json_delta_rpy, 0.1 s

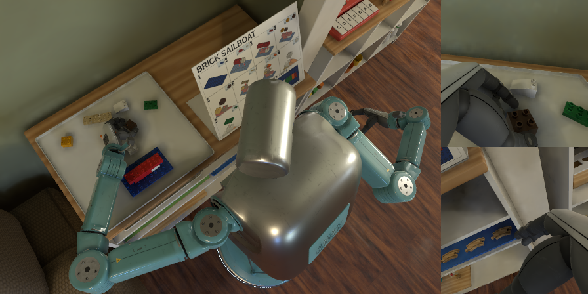R 78 -421 738, 26 79 -55, 76 -52 -40, 96, tips 15 -12 123, 21 106 124, 4 106 125. L 608 193 805, 15 -75 -64, -98 -19 0, 27, tips 15 -18 124, 15 -76 125, 6 -44 74. Base. Camera 99 328 1823, 22 -29 -93, -69 -72 6

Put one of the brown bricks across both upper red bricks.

{}
